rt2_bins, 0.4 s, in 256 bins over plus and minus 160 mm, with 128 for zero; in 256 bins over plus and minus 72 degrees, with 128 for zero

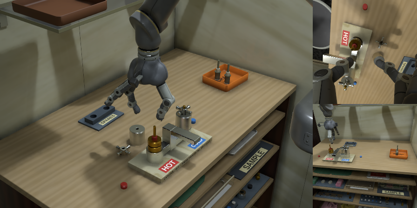R 623 39 172, 1 0 -100, 98 19 1, 56, tips 0 -40 176, 30 121 160, 0 38 178, -30 121 160. Camera -88 923 860, 53 -68 -51, -79 -61 0

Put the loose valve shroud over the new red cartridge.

0 177 103 85 128 128 173 158 128 128 128 128 128 128 128 128 128 128 129 127
